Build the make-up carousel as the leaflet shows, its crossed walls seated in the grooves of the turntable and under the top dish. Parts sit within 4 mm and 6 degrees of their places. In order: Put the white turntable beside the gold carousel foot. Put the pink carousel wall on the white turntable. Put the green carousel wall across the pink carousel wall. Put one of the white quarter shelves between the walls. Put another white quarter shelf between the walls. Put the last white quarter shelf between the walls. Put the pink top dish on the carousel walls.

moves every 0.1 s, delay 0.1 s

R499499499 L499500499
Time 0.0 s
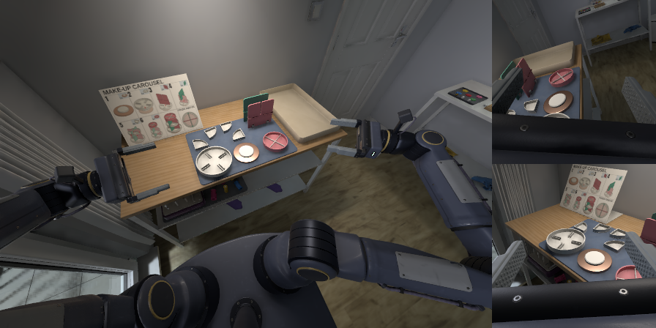C554 R566592348408514536536494593110e619595249 L442590317588511546538540417110e414534233

B501498500
B504491502
B509482504
B513473505
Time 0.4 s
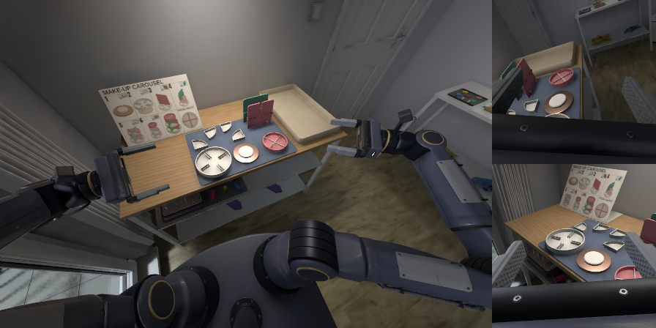C554 R566591348408514536536493593110e619595249 L442590317588511546538540417110e414535233

B517465506
B520457508
B523452509
B526447509
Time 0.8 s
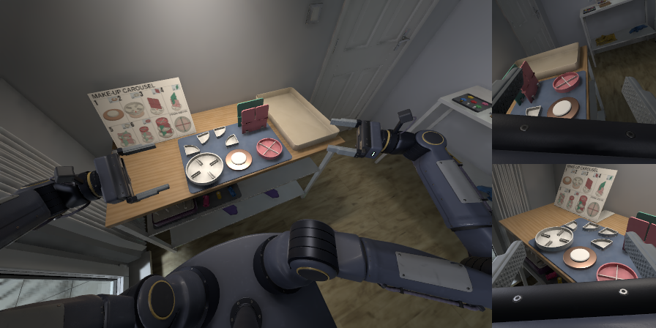C554 R566592348408514536536493593110e619595250 L442590317588511546538540417110e414535234

B528444510
R500500500 B530440511
B530438512
B529439511
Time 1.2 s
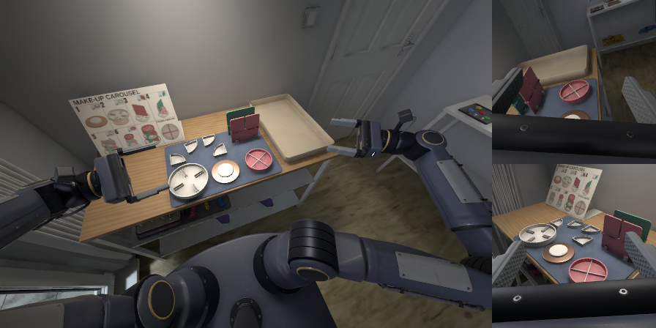C554 R566592348408514536536494593110e619595249 L442590317588512546538540417110e414534233

B529439511
B529442511
B527446510
B523453509
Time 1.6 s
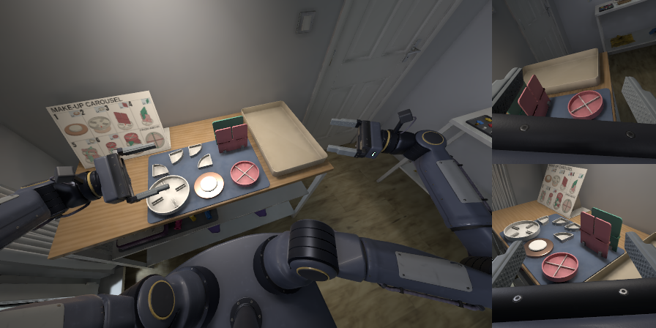C554 R566592348408513536536494593110e618595249 L442590317588512546538540417110e413534232

B520457508
B516466506
L499499498 B513473505
B509482504
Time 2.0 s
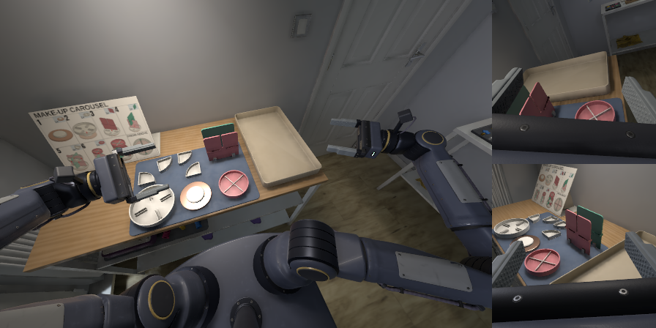C554 R565592348408513536536494593110e618595249 L442590317588512546538540417110e413534233

B504491502
hold
hold
hold
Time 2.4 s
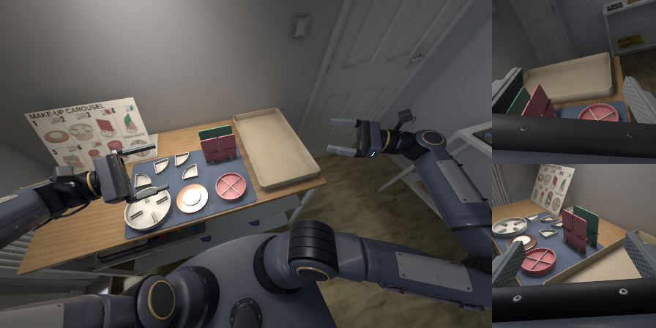C554 R566592348408514536536494593110e619595249 L442590317588511546538540417110e414534233

hold
L499503500499498500460
R499499499 L496508500497496499460
L494514501494493498460
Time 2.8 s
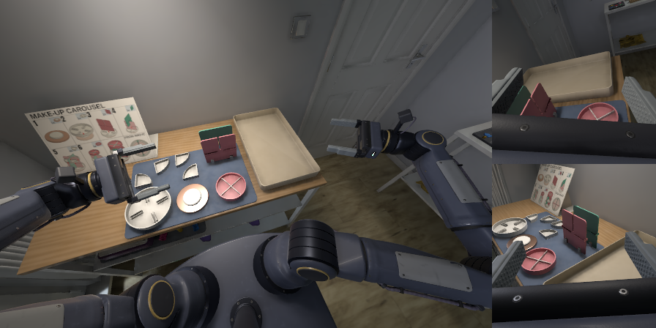C554 R566592348408513536536494593110e619595249 L441591317587512549541538417110e414534233

L492520502491490498500
L491523503490488499460
L491525503490487499460
L491524502490487499460
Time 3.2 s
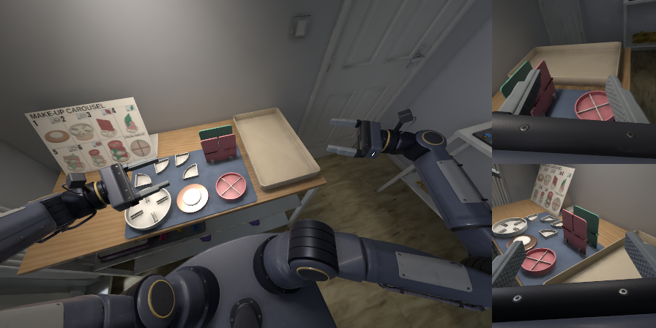C554 R566592348408513536536494593110e619595249 L438601319578518560556526421057e414535233

L491524502490486499469
L491524502490486499500
L491524503490486499500
L490525503490486500500
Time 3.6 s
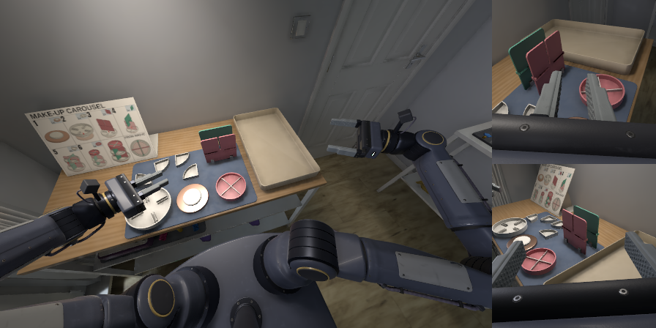C554 R566592348408514536536494593110e619595249 L435610320566525571570515430026e414534233

L490525502490486500500
L490525502490486500500
L491524501490486501500
L491523501489486502500
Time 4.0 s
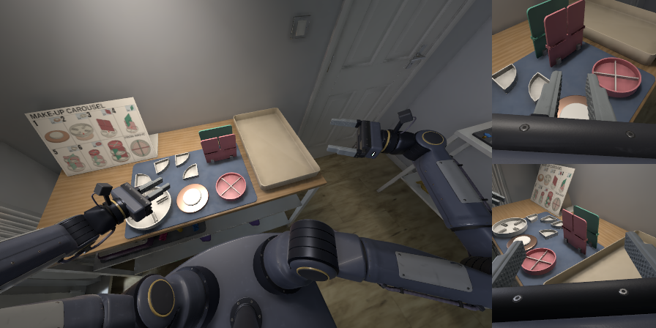C554 R566592348408514536536494593110e619595249 L430623321548538579584504447026e413535234

L491522501489487502500
L491522500489488502500
L491522500488488502500
L491521499488487502500
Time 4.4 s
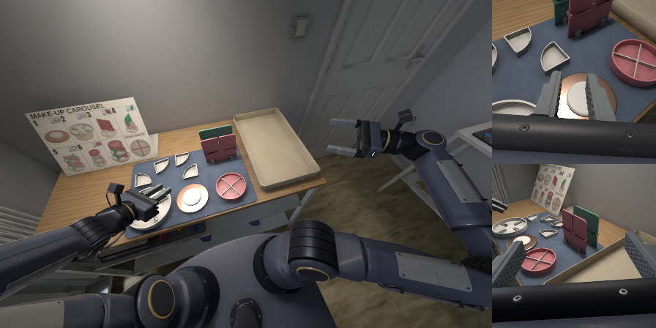C554 R566592348408514536536494593110e619595249 L427631321533551579592500461026e413535234

L491521499488487503500
L492520499487489503500
L492519499487489502500
L492518498487489502500
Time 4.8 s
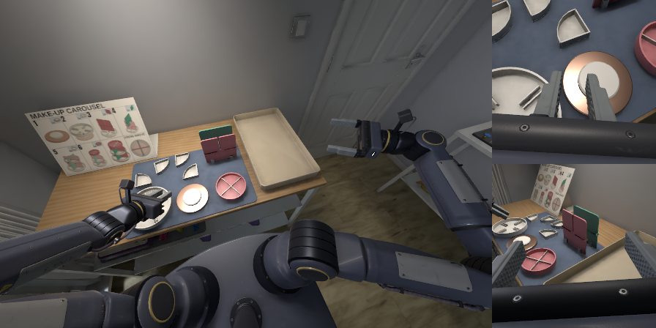C554 R566592348408514536536494593110e619595249 L423641321515569571598498481026e412535238

L493518498487489502500
L493518497486490502500
L494517497486491502500
L494514497486491501500
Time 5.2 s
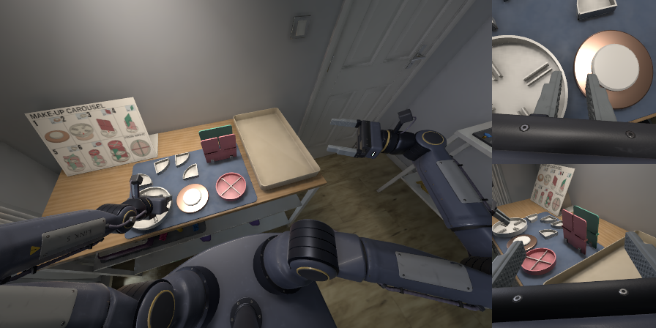C554 R566592348408514536536494593110e619595249 L421649320503582557600499496026e416534247

L495512497487492501500
L496508498490495501500
L497504498493497501500
L498502499
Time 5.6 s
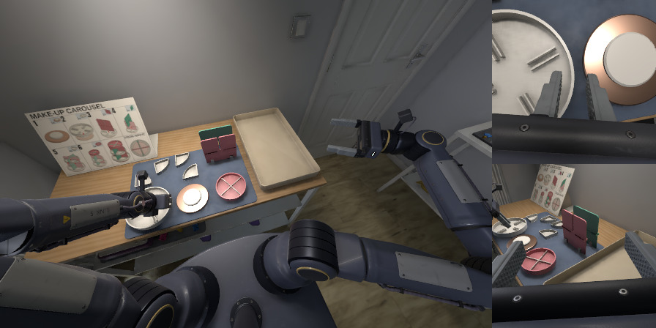C554 R566592348408514536536494593110e619595249 L419653319498590543600500504026e422533254

hold
L500500499500500500500
L500499499
hold
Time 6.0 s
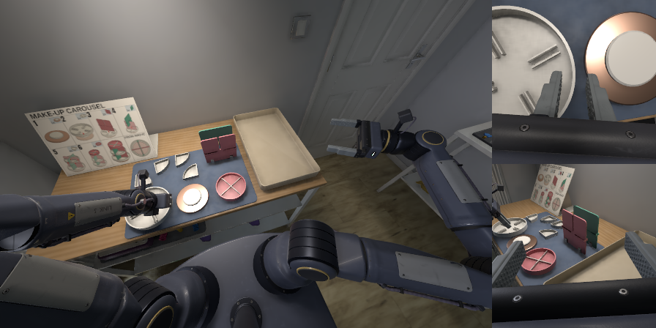C554 R566592348408513536536494593110e619595249 L419653319497591542600501505026e423533255

L499500500
L499504499
L500509499500500499500
L500515499
L500520499
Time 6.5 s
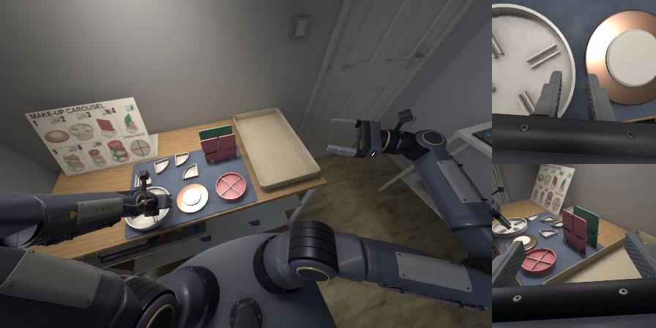C554 R566592348408513536536494593110e619595249 L419656320498591542600500505026e422534260

L500520499e502508527
L500517499e505507525
L501511499
L500506499
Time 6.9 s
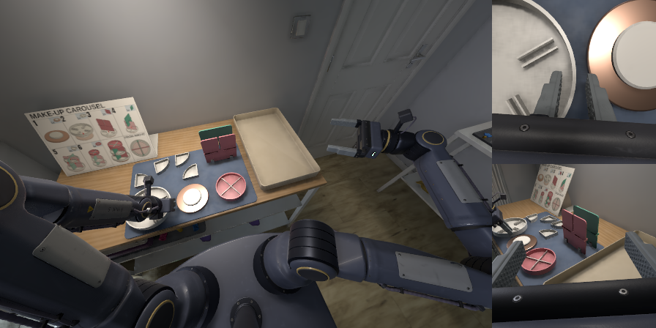C554 R566592348408514536536494593110e619595249 L420664319498591542600500505026e423537270

hold
hold
L499500499
hold
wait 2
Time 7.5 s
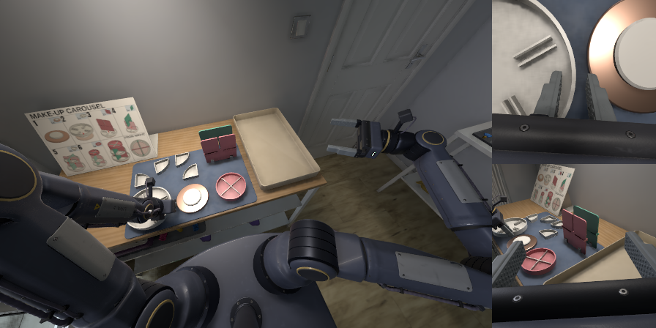C554 R566592348408513536536494593110e619595249 L420665319498591542600500505026e423538271

L499499498
hold
hold
L499500499
hold
hold
L499500499500500500474
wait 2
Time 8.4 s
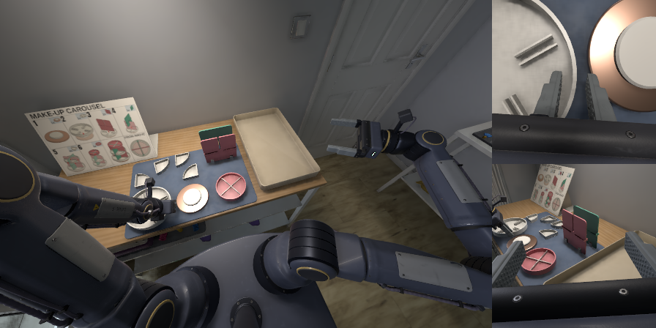C554 R566592348408513536536494593110e619595249 L419665319498591542600500505026e423538270

hold
hold
hold
hold
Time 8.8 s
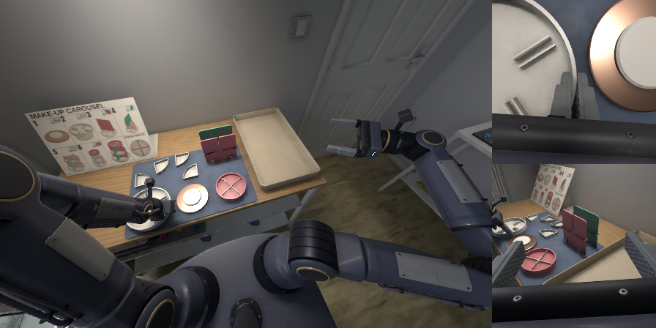C554 R566592348408514536536494593110e619595249 L419665319498591542600500505004e423538270

hold
L500492499
L502484500
L512481501500503500500
L524482502500506500500
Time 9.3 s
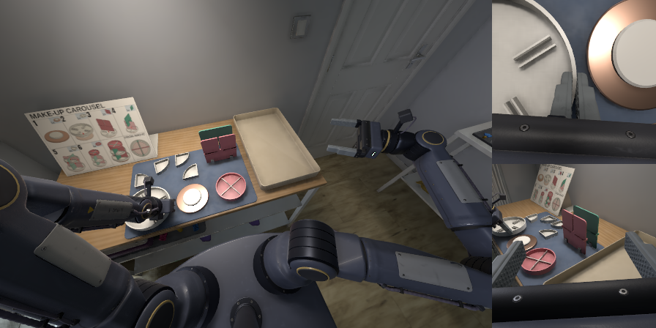C554 R566592348408514536536494593110e619595249 L421661319499591542600499504004e423535263

L538485503500509501500
L548488505500512501500
L552492505500513500500
L552495505501513500500e518499505
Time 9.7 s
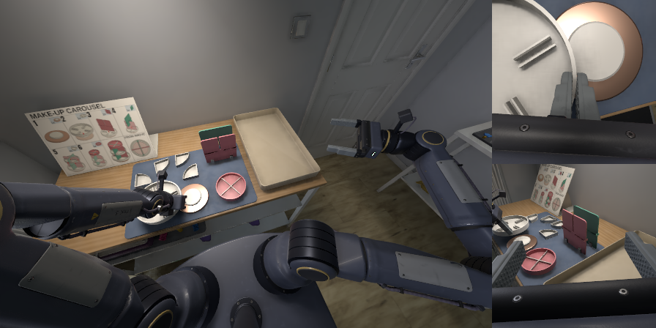C554 R566592348408513536536494593110e619595249 L438655321504591541599500490004e431533261

L548498504501512500500e518500509
L539500503500510500500e518501510
L528501502500508500500e515502508
L516501501
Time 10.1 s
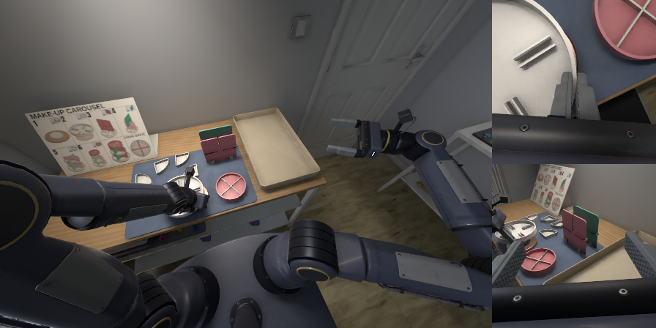C554 R566592348408514536536494593110e619595249 L458655322511591540596500473004e439533264

L507501500500502500500
hold
hold
L498499499501500500500
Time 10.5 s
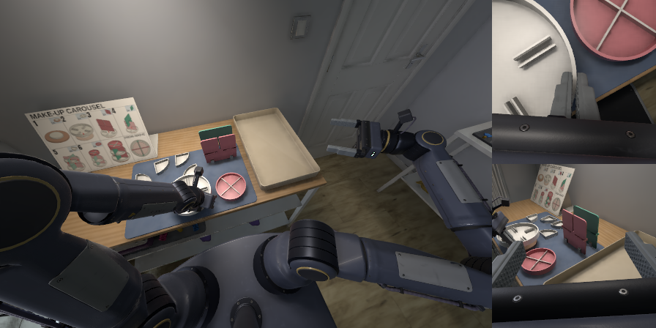C554 R565592348408514536536494593110e619595249 L461656323512591540596500470004e440533265

hold
hold
L499501500500501501500
L499503500500502501500
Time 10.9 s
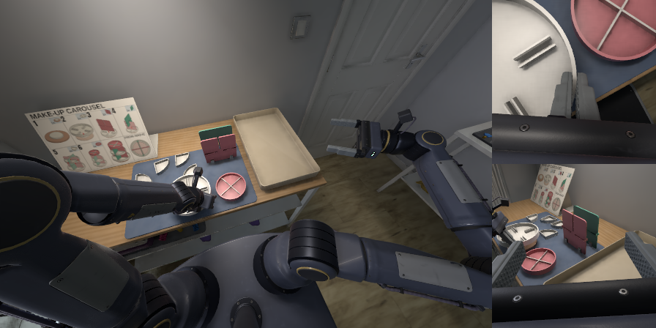C554 R566592348408514536536494593110e619595249 L461656323513591540595500470004e440533265

L499505499500503500500
L499507499500503500500
L498508499
L498508499
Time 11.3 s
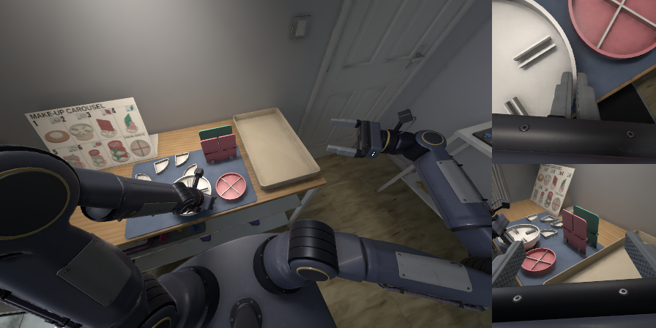C554 R566592348408514536536494593110e619595249 L461658323514591539594500467004e440534268

L499507499
L499504500
L499501500
hold
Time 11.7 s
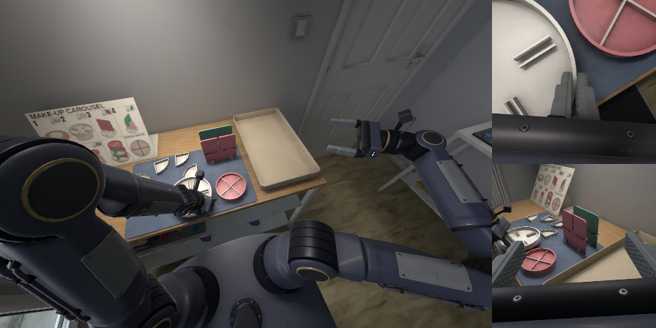C554 R566592348408514536536494593110e619595249 L460662323514591539594500467004e444536272

hold
L499500499501500500522
hold
hold
